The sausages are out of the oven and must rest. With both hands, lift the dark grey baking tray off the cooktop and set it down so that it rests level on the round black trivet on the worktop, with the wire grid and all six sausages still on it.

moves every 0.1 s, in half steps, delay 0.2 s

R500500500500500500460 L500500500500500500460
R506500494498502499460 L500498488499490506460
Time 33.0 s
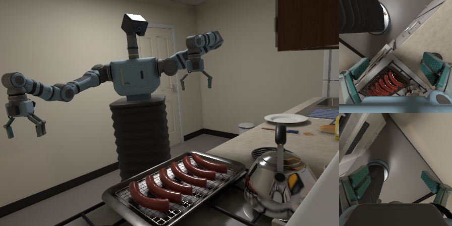C511 R349553471500600500400500504120e368514525 L535526534500600500600500496120e570464582

R514500483492504498460 L498494471498474515460
R526500466487506495460 L498492451497458526460
R534502455482508495460 L501490434497446535460
R543500448481510494460 L503488426496438539460
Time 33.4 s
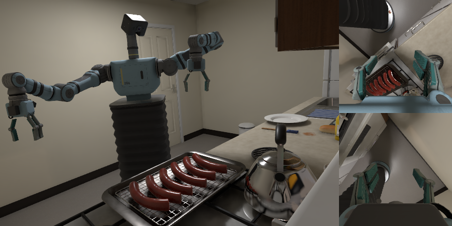C511 R352553467502600495400502506068e370514524 L534525529490599499599510512070e571465581

R548498447480512491460 L506490423498436540460
R549494445479514488500 L509492423499434543477
R548492447477514487500 L511494424501436544500
R550490448477512487500 L513494424500438546500
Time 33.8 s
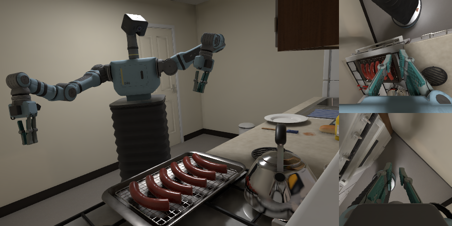C511 R361553457506598482401509514016e374514522 L535524513464593489577536553016e572470578

R551490451478512486500 L514496425501438547500
R552488453479512484500 L517500425500440548500
R553484454480514482500 L518500423501440551500
R552484456480514482500 L520500424499442550500
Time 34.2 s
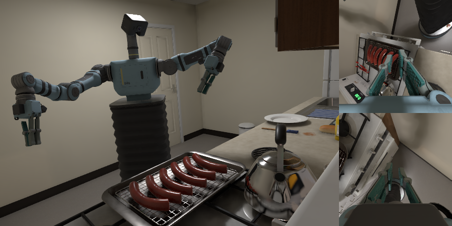C511 R371551446513594467404520521016e378514521 L538523498443577471532553579016e574477575

R551482458481512480500 L522498425500442553500
R550480459483512481500 L522498428497442554500
R551478462484512480500 L524496429497442554500
R552478465484514480500 L525492431496442555500
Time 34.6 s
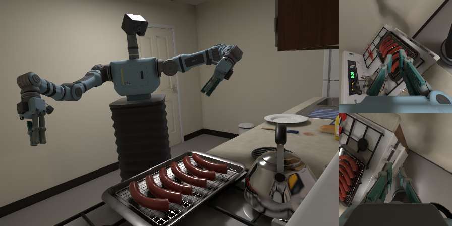C511 R382547438520587455410535526016e381514520 L542523484435555448480554582016e576484574

R551476467485512478500 L526490437496444555500
R551476467485512478500 L523490442495444557500
R550474468487512479500 L523490446497446558500e503550511
R545476473488512480500 L523488455498448556500e500526504
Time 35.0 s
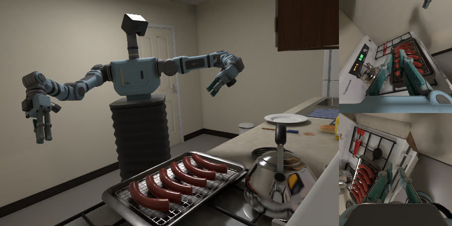C511 R392543430528579445419550530016e385514519 L547521472443530423433536564016e577494575

R541476475489510478500 L521492466500452553500e500520504
R541472477489510478500 L517490473503454552500
R541476480489510478500 L514496480508456555500
R547472478490510476500 L509494484511456561500
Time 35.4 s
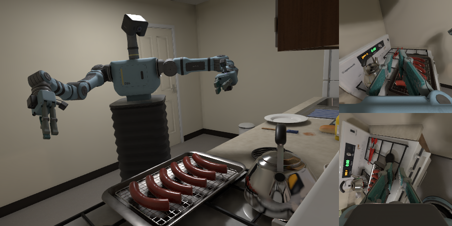C511 R401538425534570437429563532016e388514519 L551519464464514408407505537016e577499576

R545470477490510476500 L504494489515458563500
R544468479490510476500 L500490491517460564500
R541476484491508475500 L500494496521462565500
R539470483491508475500 L498490499525466567500
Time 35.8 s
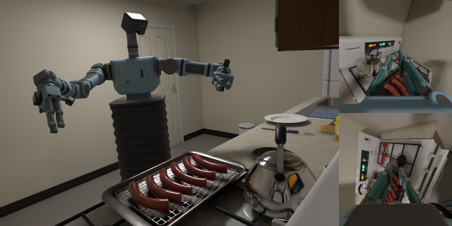C511 R411532420540560430443575532016e392512518 L553518461487514402408461506016e575511576

R539468483493508475500 L502488501526468565500
R541468484493508475500 L510488503526466565500e484538459
R539468488494508474500 L519488504526466565500
R538470489494508474500 L524490507527466563500
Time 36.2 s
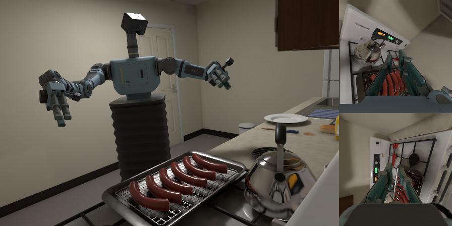C511 R419526417545549425459586531016e395512518 L554516461501530405437426476016e572517570

R535466487494508474500 L523486508527466561500
R531474490497506477500 L521488512526468560500
R524478495496504482500 L512492511522474551500
R517482498498504487500 L508492511518480538500
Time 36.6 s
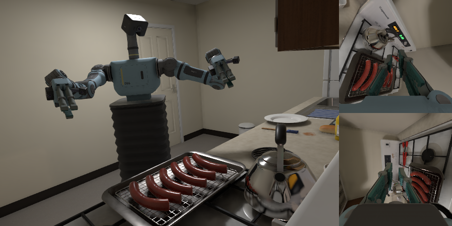C511 R426520414549538421476592530016e398513518 L558514463504550413482415450016e569520560

L503496506510490519500
R503498499499500497500
L500500500
hold
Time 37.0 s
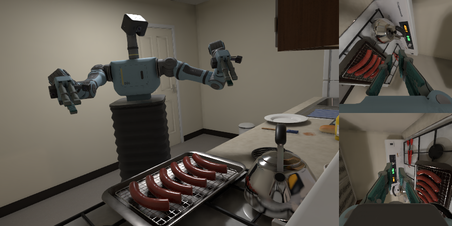C511 R428518414549534420482594529016e399513518 L559513464502558418502418442016e567519556

R499500502 L500500500
R499506502 L500506500
R499514502e500516500 L500514500e500514500
R500526500e500526500 L500524500e499526497
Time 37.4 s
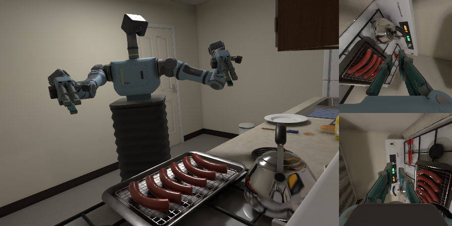C511 R428518414550534420482594529016e399513518 L559514464502557418501418443016e567519556

R500536500e500538500 L500536500e499540497
R501542498e500542500 L500542500e500542500
R500550500e500548500 L500550500e502546505
R500552500e500550500 L499552502e503546506
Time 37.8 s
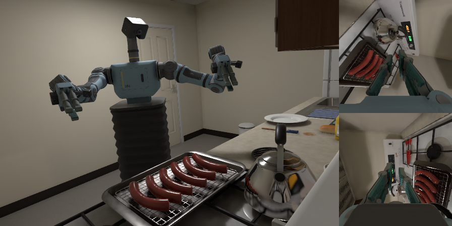C511 R428525414550534420482594529016e399520518 L559521464502557418501418443016e567526556

R497548501e500548500 L499548502e501546503
R497544501e500546500 L501544503e500546500
R500544500e500546500 L502544501e500546500
R500546500e502548501 L500548500e500548500
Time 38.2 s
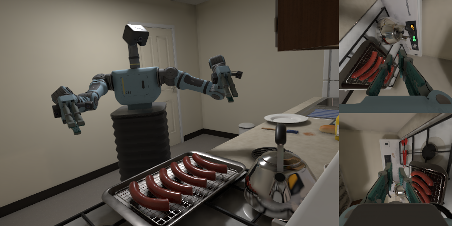C511 R428536414550534420482594529016e399530518 L559531464502557418501418443016e567536557

R500546500e502548501 L500546500e500546500
R500544500e500546500 L500544500e499546497
R500542500e500546500 L499542502e499546497
R499544502e500548500 L499546502e498548499
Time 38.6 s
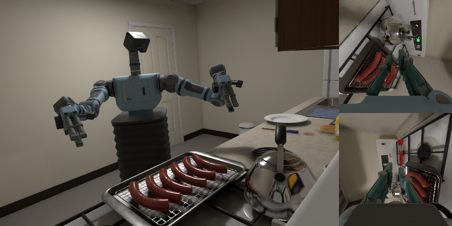C511 R428545414550534420482594529016e399540518 L559541464502557418501418443016e567545557

R499546502e500548500 L500546500e500546500
R500548500e500546500 L500546500e500544500
R500546500e500544500 L500544500e500544500
R500544500e500544500 L499544502e500544500
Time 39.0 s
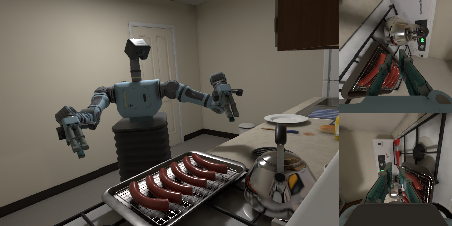C511 R428555414550534420482594529016e399550518 L559551464502557418501418443016e567555557

R500542500e500544500 L499544502e500544500
R500546500e500548500 L499546502e500548500
R499546502e500548500 L500546500e498548499
R499546502e500548500 L500546500e498546499
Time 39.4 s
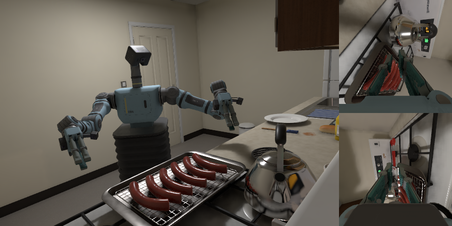C511 R428564414550534420482594529016e399559518 L559560464502557418501418443016e568564557

R498544499e500546500 L500544500e500546500
R500544500e500544500 L500544500e498546499
R500542500e500544500 L500542500e498544499
R500540500e500544500 L500538500e497544496
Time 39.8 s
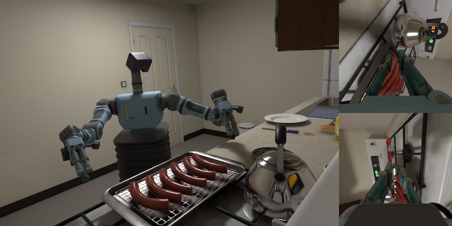C511 R428573414550534420482594529016e399566518 L559568464502557418501418443016e567571557

R500530500e501538498 L499530502e498540492
R499520502e500526500 L499520502e498528495
R499508502 L500510500
hold
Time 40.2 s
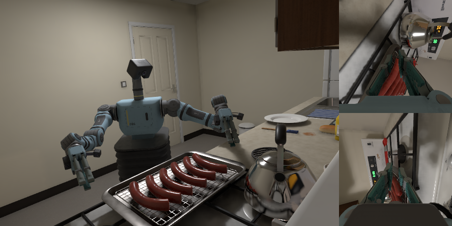C511 R428580414550534420482594529016e399576518 L559576464502558418501418443016e567582556

L497502501
R500504500
hold
hold
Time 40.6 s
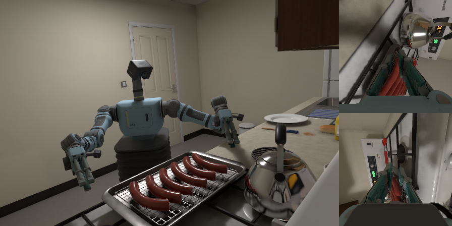C511 R428580414550534420482594529016e399576518 L559576464502557418501418443016e567582556

R500508500497500498500 L503510499496498500500
R502518501491500495500 L503520499489498499500
R504532500486502492500 L504530497482500499500
R508540498484504488500 L504536497475500500500
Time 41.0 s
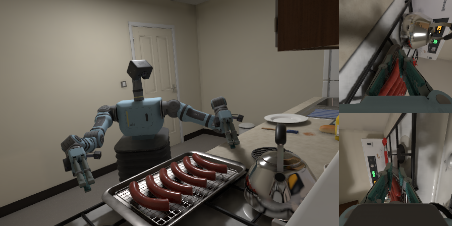C511 R428582414550532419483595527016e399578519 L559578464504555416502416445016e569582559

R514538496480502486500 L504540497470498499500
R517532498478502486500 L499540497468498500500
R520522497479502488500 L496536495466502499500
R523514497484502491500 L493532496467502498500
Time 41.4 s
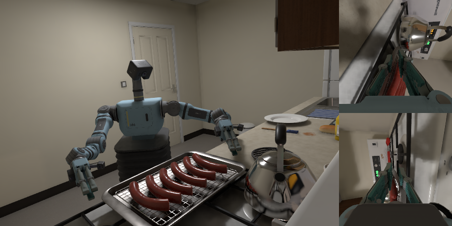C511 R431589413551516415492599514016e400586521 L560586463506537407502407463016e574576573

R524506498 L488524493471502498500
R526502499 L485516489478500499500
R524500498 L484508484
R522502498500500500500 L481502480496500500500
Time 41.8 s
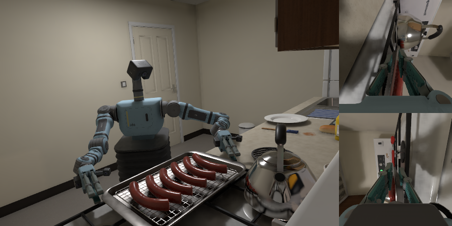C511 R436591412551508414496600507016e403587522 L558591461505517402501402483016e572585576

R518502496 L480500479
R517500498 L481500480
R513500498 L486500485
R510500499 L490500490
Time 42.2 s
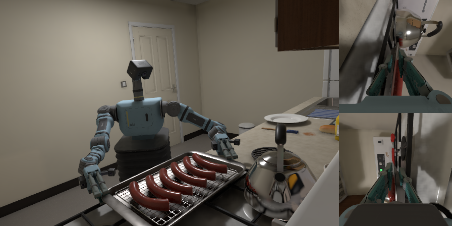C511 R440591412551508414496600507016e406584521 L555591457505516401501401484016e565596571

L493500496
L497500498
hold
hold
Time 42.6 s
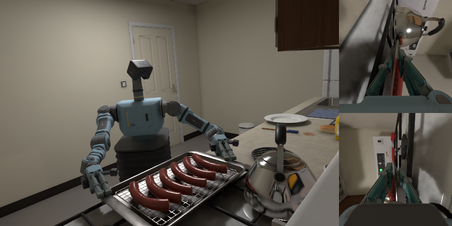C511 R442591411550508414496600507016e406583521 L553591456505516401501401484016e563599569

R500500500500500500484 L499500502500500500484
hold
hold
hold
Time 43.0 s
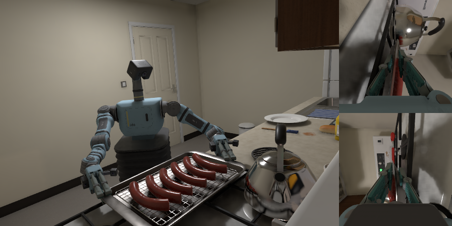C511 R442591411550508414496600507005e406583521 L553592456505516401501401484009e563599569

hold
hold
R499496502500498500500 L498490503496500500500
R500488500497498498500 L498484503489500499500
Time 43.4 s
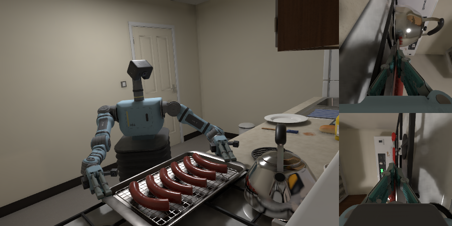C511 R442591411550506414497600505004e406584521 L553592456505513401501401487007e563600570

R500478500491498495500 L498476503483500497500
R499468502489500496500 L498468503479500497500
R498456503 L498460503485500498500
R497450505 L497452505
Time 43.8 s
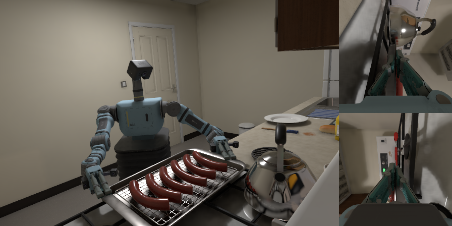C511 R442589411551501414500600501003e406583521 L553588455505502400500400498004e562601571

R496450507 L496448507497500496500
R496458507 L496456507
R498472508 L497472505
R499482506 L498486503495502497500
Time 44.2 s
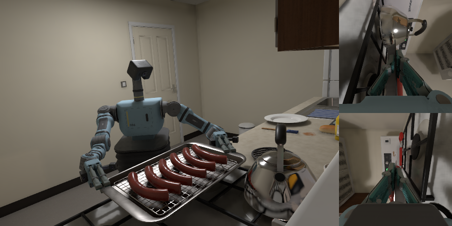C511 R442582411551500414501600501003e406583521 L553581455506501400500400499003e564598570

R500488504496500500500
hold
hold
hold
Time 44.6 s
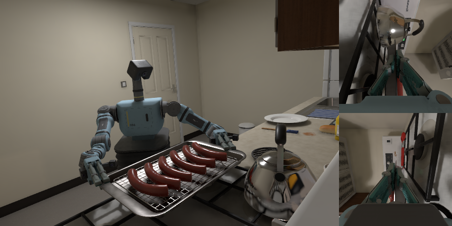C511 R442580411551499414501600499003e406583521 L553580455506500400500400500004e564597569

hold
R498492508496500500500 L496492507496502495500
L495490509
L495488509
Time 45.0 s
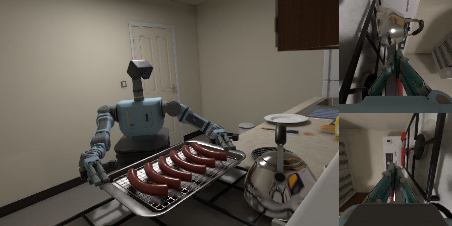C511 R442580411551499414501600499003e406583521 L553580455506499400500400501004e564597569

hold
hold
hold
L497490505
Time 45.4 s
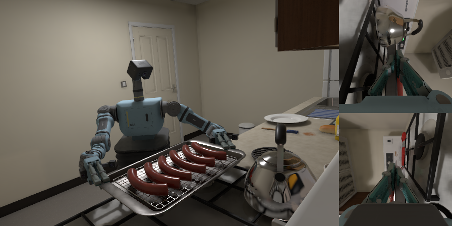C511 R442580411551498414501600499003e406584521 L553579456506499400499400501004e565597570

R500484504e502490501 L497482505e502488501
R499470506e502476501 L496468507e502474501
R499454506e502462501 L496454507e500460500
R498444508e502458501 L496444507e503452499
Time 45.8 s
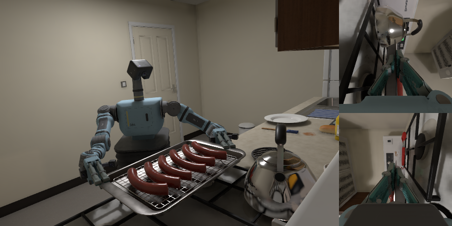C511 R442578411551498414502600499003e406581521 L553577456506499400499400501003e565594570

R499434506e502454501 L497434505e504448497
R497440505e502456501 L497440505e502452497
R497446505e502458501 L497448505497502498500e501456498
R497454505e502462501 L497456505e499460502
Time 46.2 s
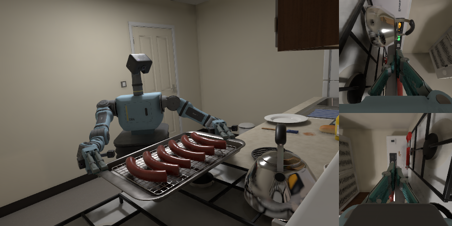C511 R442567411551498414501600499003e406572520 L553566456506499400499400501004e565584569

R499452506e502462501 L497454505e500458500
R498452508e502462501 L497452505e500458500
R498450508e502460501 L496448507e500456500
R498450508e502458501 L496448507e500456500
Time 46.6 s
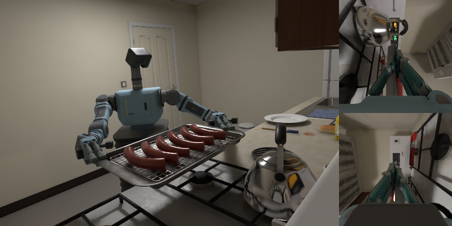C511 R442558411551498414501600499003e406564521 L553558456505499400500400501003e565576569

R499450506e502456501 L496450507e500456500
R499450506e502456501 L497450505e498458499
R499450506e502456501 L497450505e498456499
R499454506e502458501 L497454505e497458501
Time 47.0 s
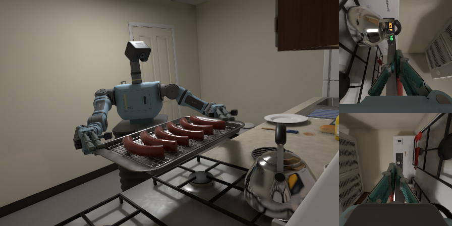C511 R442550411551498414501600499003e406555521 L553549456505499400499400501003e565567569

R498468508e502466501 L496468507e496470503
R498480508
L497490505
hold
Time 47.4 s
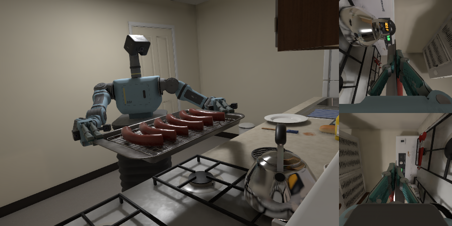C511 R442544411551498414501600499003e406548521 L553544456505499400499400501003e565561570

hold
hold
R506502517496498503500 L508502511497502498500
R515512527496496503500 L518512517497504498500
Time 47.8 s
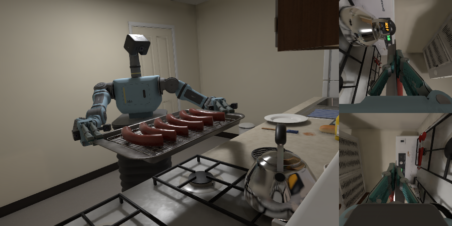C511 R442544411551498414501600499003e406548521 L553544456505499400499400501003e565561570

R523522536497494501500 L527522522
R527524538497490501500 L531524522498502499500
R528526541495488502500 L533526523
R527524538495488502500 L530524524498500499500
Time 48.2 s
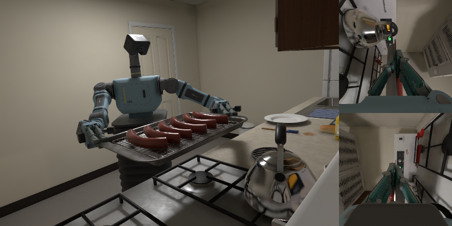C511 R446550415553499415501600500003e409555524 L558549458502498400499400502004e569555575

R523522536497490501500 L527522522498500499500
R523518533497490501500 L523520520
R523518533497490501500 L522518522498500499500
R524518532496490503500 L524516523
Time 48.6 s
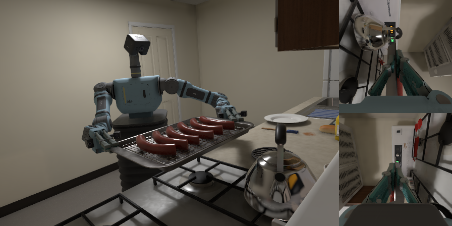C511 R451556421558499418501600499003e411561528 L565555461500498400499400502004e572550579

R525518533495490502500 L524516523
R527522534497488501500 L527518522
R529524535498486499500 L529522526497500498500
R532526536497486501500 L531528527500500500500
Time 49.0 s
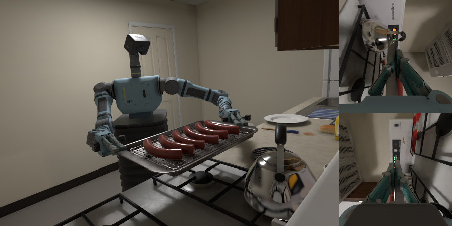C511 R456562426562499421501600499003e412565531 L570561465500499400499400501003e573547581

R538534542497484501500 L538534530
R543542547497482501500 L543538533
R548550550496478503500 L547546538
R551558552496478503500 L550554542
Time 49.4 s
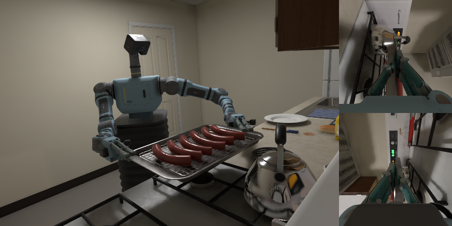C511 R463570432569499427501600500003e414568534 L578569471499500400500400500004e574545584

R549562548497478501500 L548556541
R543558542499480502500 L540554534
R531546531502484508500 L527546525503494499500
R520538522507488516500 L516538516509494500500
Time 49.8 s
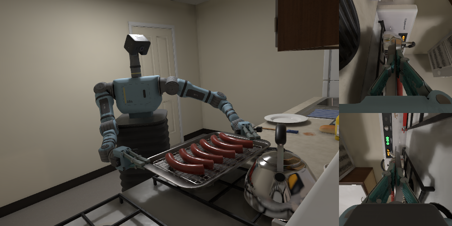C511 R473583440578499437501600500003e416568534 L588582479498500400499400500004e570554587

R507528516507494516500 L506526510509498500500
R501518510506496510500 L497516505
R499512506503498506500 L495508502501500498500
R498512503 L496504500
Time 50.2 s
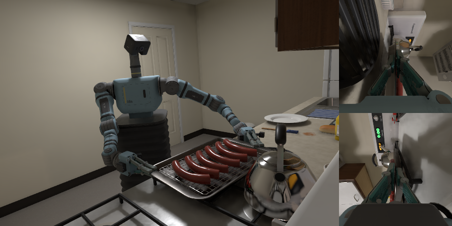C511 R476589443580508440494600505004e416567533 L591590481500506400501400494004e569556587

L497500498505498498500
R500506500 L497496498
hold
R500502500504500505500
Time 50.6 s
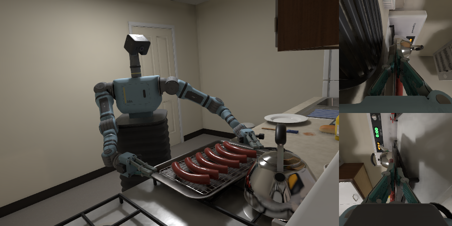C511 R476591443580509441493600505005e416566533 L590592481500506400500400494004e568559586

hold
hold
hold
R500506500503500504514 L497496498503500499512
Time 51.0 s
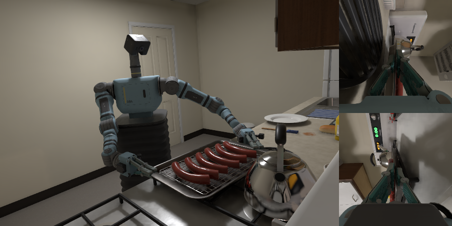C511 R476591443580510441492600506005e416566533 L590592481501506400500400494004e568559587

hold
hold
hold
hold
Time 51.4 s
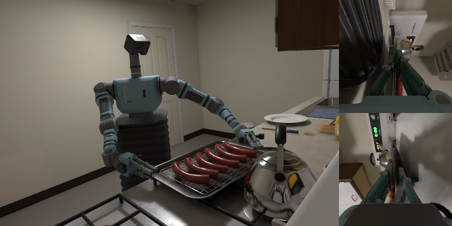C511 R476591443580511441491599506020e416565532 L590592481501506400500400494004e567559586

R496502500500500500500
hold
hold
hold
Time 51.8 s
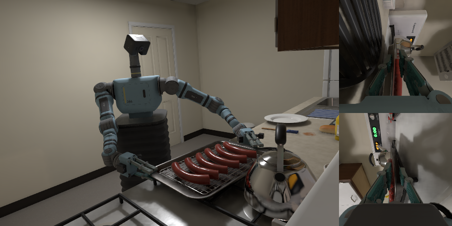C511 R476592443580511441491599506020e416565532 L590591481500507400499400493018e568558586

hold
L499500502
R491498500 L490500513
R481498501 L481498526
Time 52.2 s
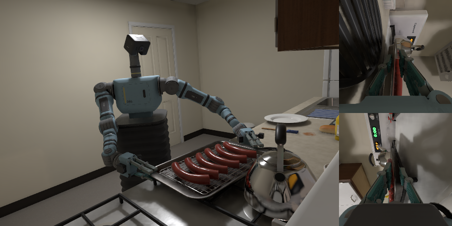C511 R476592443580511441491599507020e416565532 L590591481501507400500400493018e568558586

R466498499 L469498540
R455496498500500500500 L460498551
R446492495503500504500 L453498559499498502500
R440484492507500508500 L451498562497494501500
